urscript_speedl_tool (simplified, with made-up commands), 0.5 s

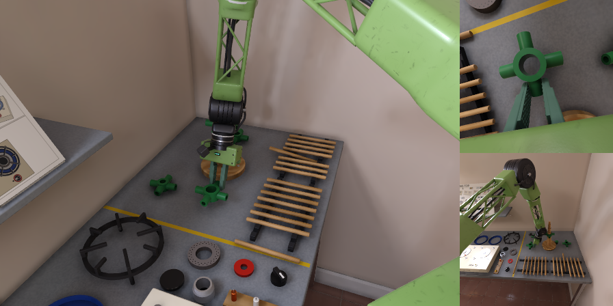R -55 650 811, -14 94 -31, -91 0 41, 21. Base. Camera 688, -1 54 84, 100 3 0

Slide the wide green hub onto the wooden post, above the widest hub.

speedl(in_tool([0.031, -0.021, -0.229, -0.19, 0.03, 0.55]), a=5)
rq_move(255)
set_base([0.000, 0.000, 0.000])
